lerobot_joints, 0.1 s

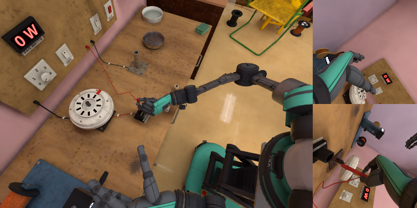R joints 60 42 -59 107 16 -22 -39, 652 -44 969, 99 1 -14, -1 100 0, 1, tips 16 35 125, 16 58 125, 6 44 67, -10 42 59, -21 40 53. L joints 41 26 -7 138 -2 -77 119, 550 217 1209, 87 -49 6, -49 -87 1, 96, tips 15 12 123, 21 -106 124, 4 -106 125, -13 -107 122, -28 -104 102. Torso joints 199. Camera 476 207 1558, 16 -42 -89, -91 -41 2
{"right_j1.pos": 59.9, "right_j2.pos": 42.4, "right_j3.pos": -58.7, "right_j4.pos": 106.7, "right_j5.pos": 16.4, "right_j6.pos": -22.2, "right_j7.pos": -39.1, "right_grip.pos": 1, "right_thumb_x.pos": 15.6, "right_thumb_y.pos": 34.9, "right_thumb_z.pos": 124.6, "right_index_x.pos": 16.0, "right_index_y.pos": 58.5, "right_index_z.pos": 125.3, "right_middle_x.pos": 6.5, "right_middle_y.pos": 43.8, "right_middle_z.pos": 66.5, "right_ring_x.pos": -10.0, "right_ring_y.pos": 42.1, "right_ring_z.pos": 58.6, "right_little_x.pos": -21.3, "right_little_y.pos": 40.3, "right_little_z.pos": 53.2, "left_j1.pos": 40.9, "left_j2.pos": 26.3, "left_j3.pos": -7.2, "left_j4.pos": 138.4, "left_j5.pos": -1.6, "left_j6.pos": -76.8, "left_j7.pos": 118.9, "left_grip.pos": 100, "left_thumb_x.pos": 15.0, "left_thumb_y.pos": 12.0, "left_thumb_z.pos": 123.1, "left_index_x.pos": 21.1, "left_index_y.pos": -105.6, "left_index_z.pos": 124.2, "left_middle_x.pos": 4.0, "left_middle_y.pos": -106.2, "left_middle_z.pos": 125.3, "left_ring_x.pos": -12.6, "left_ring_y.pos": -106.9, "left_ring_z.pos": 121.5, "left_little_x.pos": -28.1, "left_little_y.pos": -104.4, "left_little_z.pos": 102.2, "t1.pos": 198.6}

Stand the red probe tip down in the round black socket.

{"right_j1.pos": 56.6, "right_j2.pos": 42.0, "right_j3.pos": -57.2, "right_j4.pos": 106.5, "right_j5.pos": 13.5, "right_j6.pos": -20.5, "right_j7.pos": -38.5, "right_grip.pos": 0, "right_thumb_x.pos": 15.7, "right_thumb_y.pos": 40.1, "right_thumb_z.pos": 123.3, "right_index_x.pos": 16.2, "right_index_y.pos": 53.4, "right_index_z.pos": 124.5, "right_middle_x.pos": 6.5, "right_middle_y.pos": 43.8, "right_middle_z.pos": 66.1, "right_ring_x.pos": -10.1, "right_ring_y.pos": 42.2, "right_ring_z.pos": 58.6, "right_little_x.pos": -20.9, "right_little_y.pos": 40.3, "right_little_z.pos": 53.2, "left_j1.pos": 40.9, "left_j2.pos": 26.3, "left_j3.pos": -7.2, "left_j4.pos": 138.3, "left_j5.pos": -1.5, "left_j6.pos": -76.8, "left_j7.pos": 118.9, "left_grip.pos": 100, "left_thumb_x.pos": 15.0, "left_thumb_y.pos": 11.9, "left_thumb_z.pos": 123.1, "left_index_x.pos": 21.1, "left_index_y.pos": -105.6, "left_index_z.pos": 124.3, "left_middle_x.pos": 4.0, "left_middle_y.pos": -106.2, "left_middle_z.pos": 125.3, "left_ring_x.pos": -12.6, "left_ring_y.pos": -106.9, "left_ring_z.pos": 121.5, "left_little_x.pos": -28.1, "left_little_y.pos": -104.4, "left_little_z.pos": 102.2, "t1.pos": 198.6}
